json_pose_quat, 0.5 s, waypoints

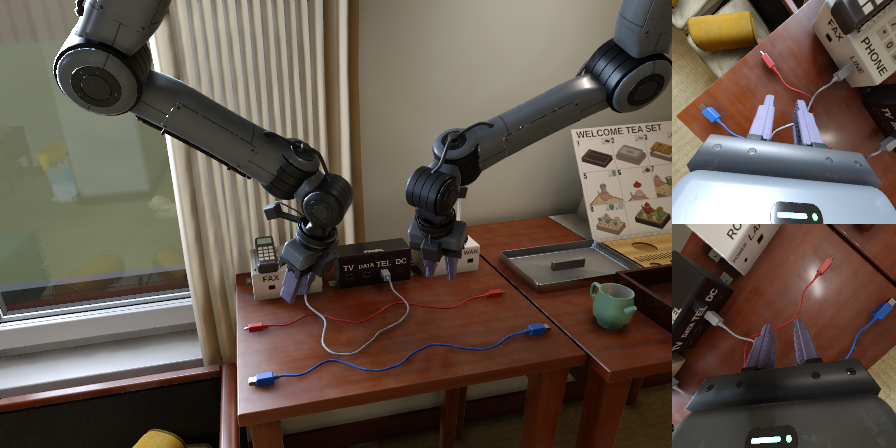R 278 -69 98, 34 -26 -90, -63 -77 -1, 29. L 272 218 98, 30 28 -91, 67 -74 -1, 29. Base. Camera -493 269 545, 91 -16 -39, -19 -98 -4
{"right": {"position": [0.278, -0.069, 0.098], "rotation": [0.069, 0.918, -0.329, 0.208], "gripper": 0.029}, "left": {"position": [0.272, 0.218, 0.098], "rotation": [0.079, -0.914, -0.348, -0.194], "gripper": 0.029}, "base": [0.000, 0.000, 0.000]}

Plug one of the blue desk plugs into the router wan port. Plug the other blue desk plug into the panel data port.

{"right": {"position": [0.183, -0.158, 0.089], "rotation": [0.121, 0.789, -0.578, 0.171]}, "left": {"position": [0.170, 0.246, 0.088], "rotation": [0.135, -0.771, -0.599, -0.169]}}
